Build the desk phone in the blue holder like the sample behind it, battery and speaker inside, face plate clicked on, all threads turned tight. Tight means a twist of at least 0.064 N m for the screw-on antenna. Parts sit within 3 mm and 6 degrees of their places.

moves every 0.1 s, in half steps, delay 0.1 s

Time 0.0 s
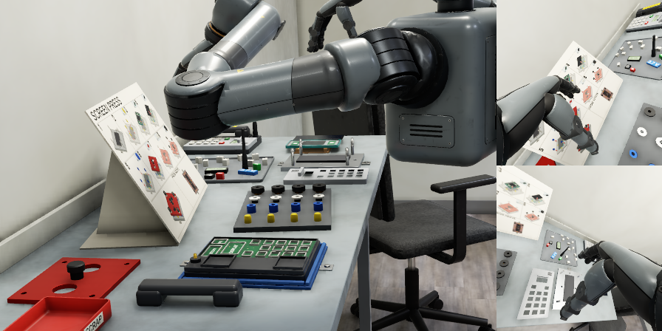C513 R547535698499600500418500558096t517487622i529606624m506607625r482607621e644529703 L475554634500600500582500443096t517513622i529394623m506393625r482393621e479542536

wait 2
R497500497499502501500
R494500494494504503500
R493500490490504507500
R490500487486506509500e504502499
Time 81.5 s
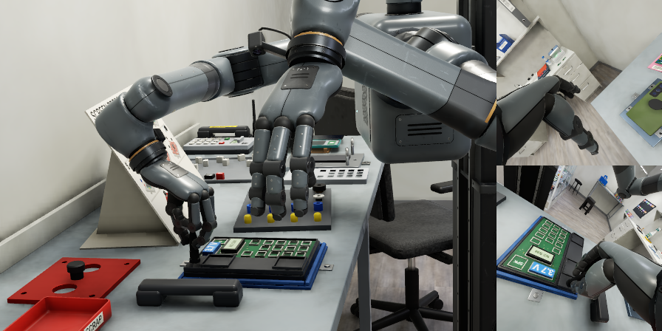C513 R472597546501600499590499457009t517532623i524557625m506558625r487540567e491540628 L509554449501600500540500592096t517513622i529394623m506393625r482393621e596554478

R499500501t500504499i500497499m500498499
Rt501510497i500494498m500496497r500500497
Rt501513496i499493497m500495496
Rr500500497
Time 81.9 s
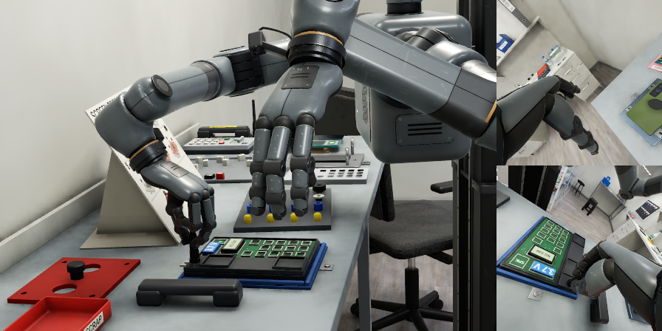C513 R471597546500600500591500458006t517534623i524556624m506556625r487540565e491540628 L509554449501600500540500592096t517513622i529394623m506393625r482393621e596554478

R499500501501516501500i499493498m500494497r500500497e493492518
R500498500501538501500r500500497
R499498501499566501500t502512497r500500497
R499500501499590501500t502514496i499492497m500492497r500500497e480484601
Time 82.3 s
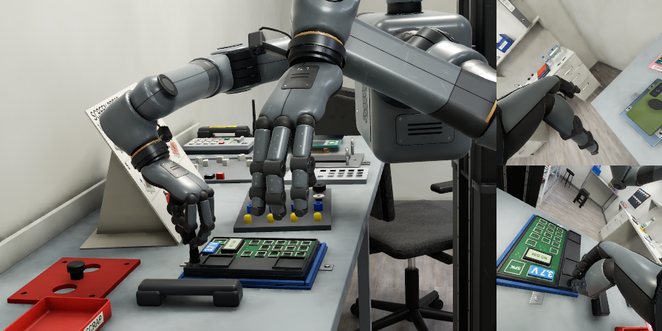C513 R471597546500600501581501441005t516534623i524556625m506556624r487540561e490539632 L509554449501600500540500592096t517513622i529394623m506393625r482393621e596554478

R500500503499596501500t502515495i499491496m500491496
R499500501500596500500t502516495i499490496r500501497e491442572
R499500501500586500500e500406542
R499500501499568501500e509384508
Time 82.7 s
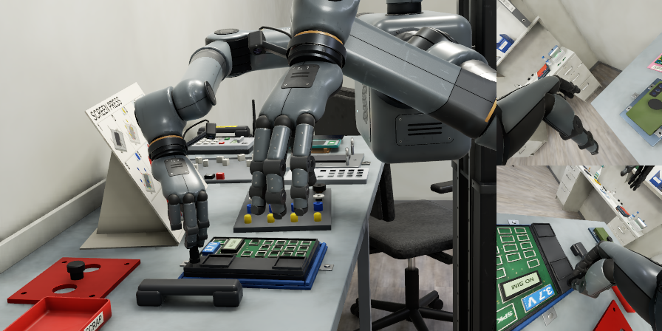C513 R471597545500600501525501403004t517535623i524556624m506556624r487541558e487532650 L509553449501600500540500592096t517513622i529394623m506393625r482393621e596554478

R497500503499556501500r500501499e515392484
R497498503500554500500
R497500503500554500500
R499500504500556500500
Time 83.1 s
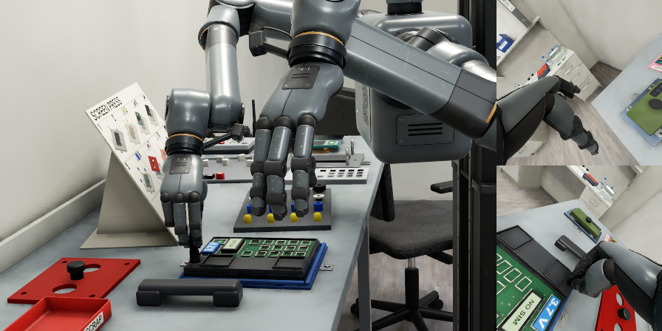C513 R472596545500600501483501401004t517535623i524556625m506556624r487542557e489510649 L510554449501600500540500592096t517513622i529394623m506393625r482393621e596554478

R500500503499556501500
R499500501500562503500
R499500501501578501500
R497500500501594501500e495528465
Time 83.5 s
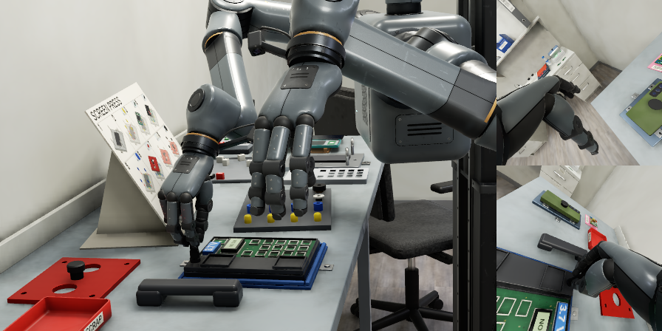C513 R472597545501600500443501418004t517536623i524556625m506556624r487542557e489512650 L509554449501600500540500592096t517513622i529394623m506393625r482393621e596554478

R497500500500602503500e502514441
R499500501500604503500
R499500501500602503500e512514422
R499500501501602501500
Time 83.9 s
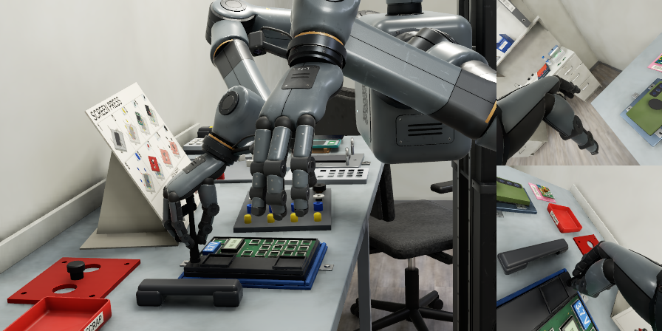C513 R472597545501600500402501479004t517535623i524556625m506556624r487542557e489517639 L509554449501600500540500592096t517513622i529394623m506393625r482393621e596554478

R499500501501602501500e523524414
R499500501501598501500t501511496i499493497m500494497
R500500503501578501500t500503499i500498499m500498499
R500500503501556501500t500499500i500501500m500501500
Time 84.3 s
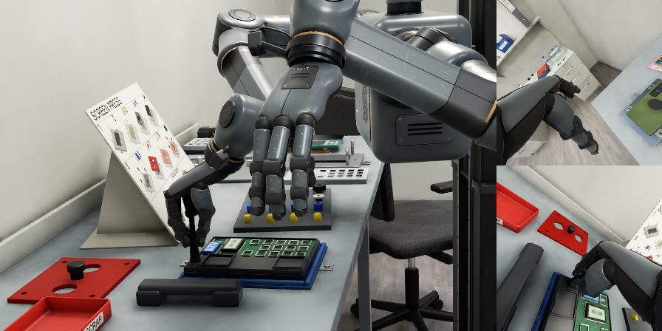C513 R471597545501600500413501549005t517535623i524556624m506556624r487542557e493522622 L509554449501600500540500592096t517513622i529394623m506393625r482393621e596554478

R501500501501528501500t500499500i500502500m500502500
R501500501500504500500t500499500i500502500m500502500
R501498501500478500500t500498500i500503500m500502500
R500498503500452500500t500494500i501507500m500507500r500499502
